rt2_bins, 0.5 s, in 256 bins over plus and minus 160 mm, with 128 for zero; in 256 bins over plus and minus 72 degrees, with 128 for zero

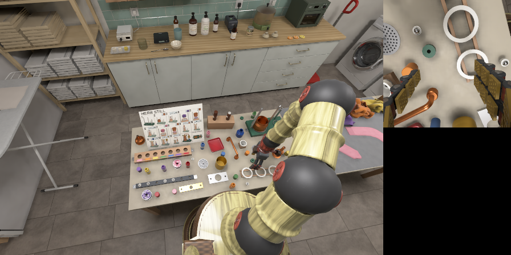R 411 -225 904, 0 0 -100, -97 24 0, 87. Base. Camera 47 185 1895, 54 -2 -84, -3 -100 0

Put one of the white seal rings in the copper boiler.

0 90 145 91 127 128 131 87 128 128 128
